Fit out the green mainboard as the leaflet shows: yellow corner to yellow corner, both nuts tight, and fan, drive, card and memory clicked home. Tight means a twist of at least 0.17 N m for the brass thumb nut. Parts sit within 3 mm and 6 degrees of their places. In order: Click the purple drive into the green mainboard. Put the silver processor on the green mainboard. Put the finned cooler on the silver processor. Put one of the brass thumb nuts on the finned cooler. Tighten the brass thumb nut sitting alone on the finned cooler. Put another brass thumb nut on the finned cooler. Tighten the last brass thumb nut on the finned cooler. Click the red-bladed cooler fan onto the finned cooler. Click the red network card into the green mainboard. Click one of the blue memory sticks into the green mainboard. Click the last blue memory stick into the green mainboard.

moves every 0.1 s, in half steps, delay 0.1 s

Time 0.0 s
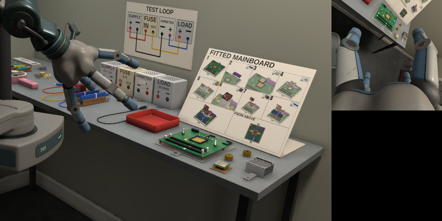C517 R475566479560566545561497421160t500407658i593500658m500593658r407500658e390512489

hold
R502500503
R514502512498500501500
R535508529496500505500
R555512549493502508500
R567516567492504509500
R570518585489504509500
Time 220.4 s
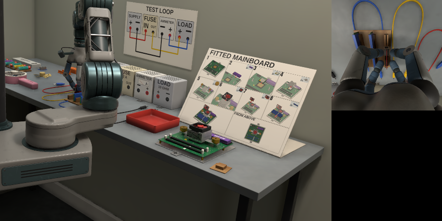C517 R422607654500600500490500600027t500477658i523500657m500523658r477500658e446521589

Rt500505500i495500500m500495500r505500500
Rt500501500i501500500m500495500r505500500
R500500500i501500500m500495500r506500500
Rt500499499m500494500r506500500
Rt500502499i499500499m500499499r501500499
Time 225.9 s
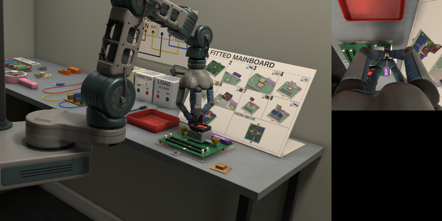C517 R535603575506600498599495510014t500482657i520500656m500515656r486500656e481513530

R508510494510500513500
R507510492
hold
R503510498
Ri473499484m501473483r525499484
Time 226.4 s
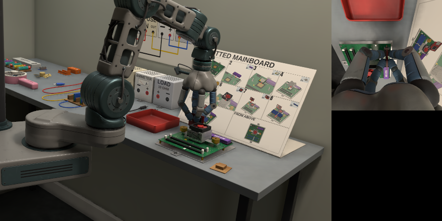C517 R536603574501600502600499510014t500482657i520500656m500515656r486500656e483513529

hold
R502510499501500502500
hold
hold
R503510498501500504500t500521487i468499479m501469478r530499479
R504512495504500505500t500529480i458499467m501459466r540499467
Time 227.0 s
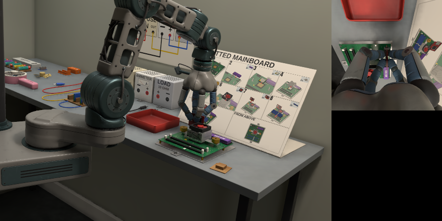C517 R536603574500600503600500510014t500482657i520500656m500515656r486500656e484513529

R504516495504500505500t500530479i457499465m501458464r541499465
R502520496i457499465m501458464r541499465
R503526498t500529480m501458464r541499465
R502530499
R500532497
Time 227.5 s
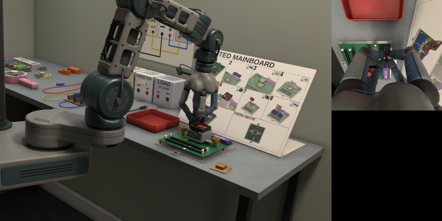C517 R536604574498600505599501510013t500483656i519500656m500514656r487500655e485513529

R500536497
R500532497
R500530497
R500522497
R500514497
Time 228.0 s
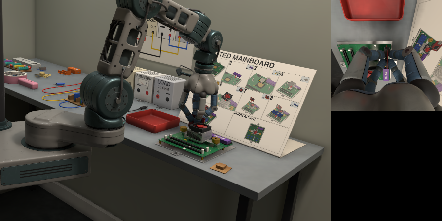C517 R536605574498600505599501510012t500483655i519500656m500514656r487500655e485513529

R500506497
R500500497
R500498497
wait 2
Rt500525485i462500473m500463472r536500472
Rt500520488i469500480m500470479r530500479
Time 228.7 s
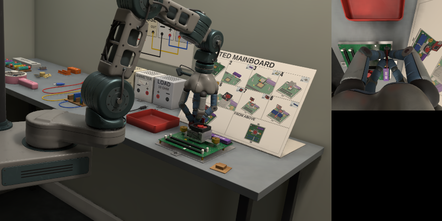C517 R536605574498600505599502510014t500482656i519500656m500515656r486500656e485513529

Rt500515493i477500487m500477486r522500487
R500496497t500510496i485500492m500485492r514500492
R500494497t500507498i489500495m500489495r510500495
R502494499t500506498i491500496m500492496r508500496
R502494499t500505498i493500497m500493497r506500497
Rt500504498i494500498m500494497r505500498
Ri495500498m500495498r504500498
Rt500503498i496500498m500496498
Rt500502499i497500499m500497499r503500499
R502498499t500501500i499500500m500499500r501500500
R502500499t500499500i501500500m500501500r499500500
Rt500497500i503500500m500503500r497500500
Rt500495500i505500500m500505500r495500500
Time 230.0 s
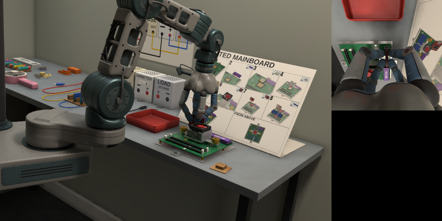C517 R536604574497600505599502510019t500479657i522500658m500518658r483500657e485513529

Rt500492500i508500500m500511500r488500500
Rr488500500
Rt500497500i502500500m500506500r493500500
R500494500t500505500i495500500m500497500r502500500
R498464501502498499500t500508497i488500496m500487495r512500496
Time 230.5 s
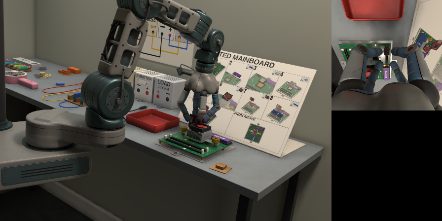C517 R536604573497600505599502510035t500473658i528500658m500527658r473500657e485513529

R494430502505494494500t500516492i475500487m500473487r526500487e474492472
R471412518514484482500t500525486i463500476m500462475r538500476
R441416535524474472500t500500501i499500500m500500501r500500501
R413442554530466464500t500502500i492500497m500492496r507500497
R400470564534462462500t500489506i512500507m500511506r488500506
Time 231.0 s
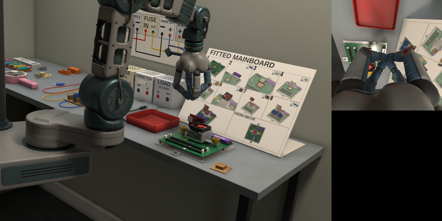C517 R525585581514597521595480526007t500485653i512500652m500511652r488500652e468510515

R395490567530456467500i511500506m500512506r488500506
R394498569524452472500m500512505r488500505
R394502572513450480500t500497502
R395500573505448486500i502500501m500502501r498500501
R396500575498446491500
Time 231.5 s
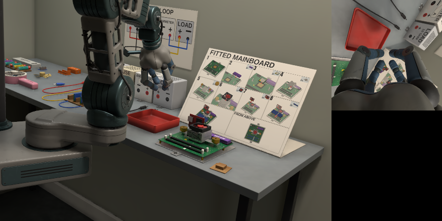C517 R498584600521586546569454556026t500477657i522500657m500523657r477500657e465514502

R395500573495446494500
R396500575491446494500
R394500576488446494500
R394500576481448495500
R396498577472450496500
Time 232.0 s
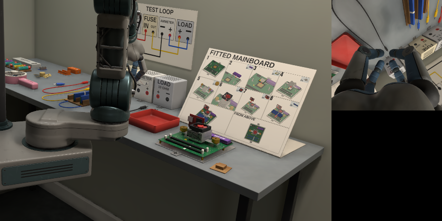C517 R469584619503590543530458586026t500477658i522500658m500522658r477500658e470511521

R397500579462454496500
R396502577456458496500
R404504571460464493500
R415508563465472494500
R438520545474480495500
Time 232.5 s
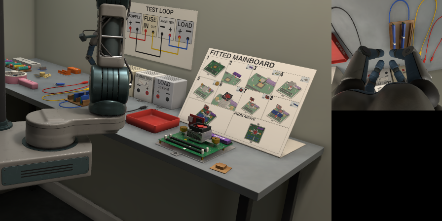C517 R443585638498600508495492600026t500477658i522500658m500522658r477500658e461512562

R463530528484486495500
R484522512493492498500
hold
hold
hold
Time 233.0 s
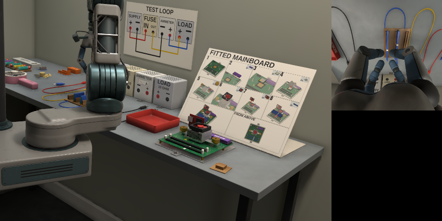C517 R438589641500600500488500599026t500477658i522500658m500522658r477500658e457514572

hold
R500528503500502500500
R498556507
R498566507500502500500
R500562500
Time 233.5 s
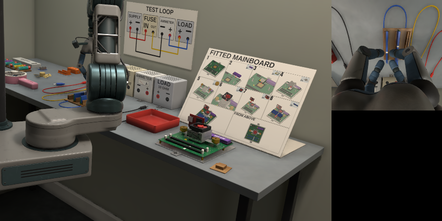C517 R438598642500600500489500599026t500477658i522500658m500522658r477500658e456516575

R502554499e503514508
R500544500501502502500
R500534500
R500526500
R502516499
